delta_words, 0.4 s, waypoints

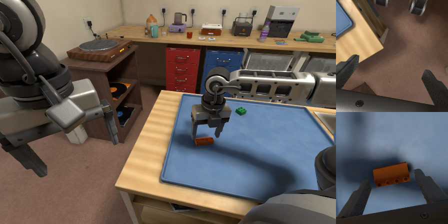R 133 400 372, 0 100 0, 99 0 13, 76. L -158 228 171, 0 100 0, -84 0 -55, 110. Base. Camera 1225, 0 62 78, 100 0 0

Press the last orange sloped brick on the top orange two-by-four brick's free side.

R left 1 down 20 tipaway 0 L right 0 B500500500
